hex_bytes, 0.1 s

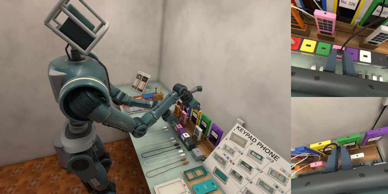R 334 540 798, 66 71 23, 32 1 -95, 9. L 229 674 834, 67 71 22, 31 1 -95, 15. Base. Camera 1584, 1 51 86, 100 -3 0

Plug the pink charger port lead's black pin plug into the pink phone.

800800800800800800FEF7ED8008488008007D8FFF800800800
